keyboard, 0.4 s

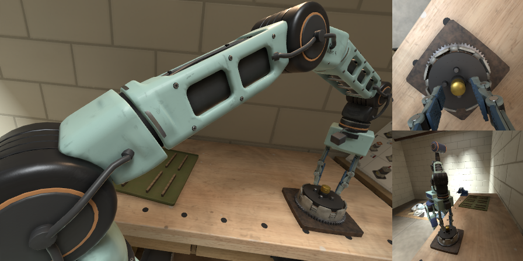R 445 322 472, 0 100 1, -75 -1 66, 46. Base. Camera 1320, 3 36 93, 100 -8 0

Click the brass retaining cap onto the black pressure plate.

> a11 r66 s6
